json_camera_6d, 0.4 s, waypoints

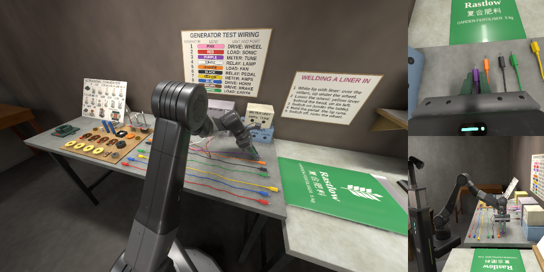R 261 92 692, 59 75 30, -29 54 -79, 15. Base. Head -42 34. Camera 500, 0 -82 -57
{"arm": {"position": [0.261, 0.092, 0.692], "rotation": [0.750, -0.378, -0.542, -0.294, 0.544, -0.786], "gripper": 0.015}, "base": [0.000, 0.000, 0.000], "head": [-0.739, 0.601]}

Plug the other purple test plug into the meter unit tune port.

{"arm": {"position": [0.274, 0.041, 0.681], "rotation": [0.778, -0.574, -0.255, 0.150, 0.564, -0.812], "gripper": 0.000}, "base": [0.000, 0.000, 0.000], "head": [-0.738, 0.602]}
